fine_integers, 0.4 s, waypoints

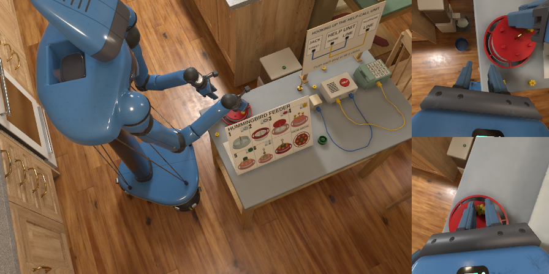R 566 7 71, 44 35 -83, 63 -78 0, 24. L 424 88 94, 47 -3 -88, -6 -100 0, 38. Base. Camera 297 -891 1690, 2 42 -91, 98 -20 -7
56614,652,7106,-26731,-9434,-8180,2354,42438,8836,9439,30325,-973,7511,3760,0,0,0

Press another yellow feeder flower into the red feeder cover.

56579,594,6452,-26732,-9432,-8180,3854,42411,8833,9432,30326,-976,7512,3759,9,18,2
